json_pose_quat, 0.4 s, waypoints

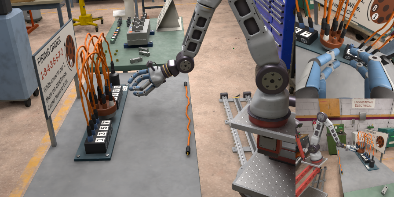R 553 -520 132, 46 -78 -42, -68 -62 40, 25, tips 19 -20 147, 18 21 146, -18 21 146, -18 -20 146. Base. Camera 1684 408 773, -72 -54 -43, -57 82 -8
{"arm": {"position": [0.553, -0.520, 0.132], "rotation": [0.364, 0.808, -0.242, 0.395], "gripper": 0.025, "thumb": [0.019, -0.020, 0.147], "index": [0.018, 0.021, 0.146], "middle": [-0.018, 0.021, 0.146], "ring": [-0.018, -0.020, 0.146]}, "base": [0.000, 0.000, 0.000]}

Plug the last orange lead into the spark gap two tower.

{"arm": {"position": [0.470, -0.516, 0.122], "rotation": [0.348, 0.907, -0.143, 0.187], "thumb": [0.019, -0.021, 0.146], "index": [0.018, 0.020, 0.146]}}
